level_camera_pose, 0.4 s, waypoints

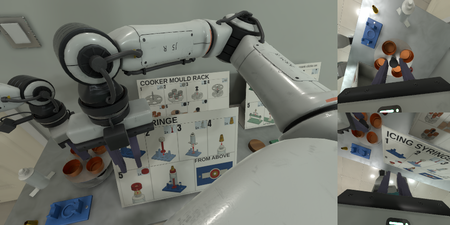R -93 322 155, 2 100 -5, 93 0 37, 25. L -306 434 255, 0 100 0, -69 0 73, 40. Base. Camera 1360, 0 69 72, 100 0 0
R477580289502600495593500537025 L423609314500600500431500573040 B500500500

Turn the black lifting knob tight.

L423609314500600500432500573021
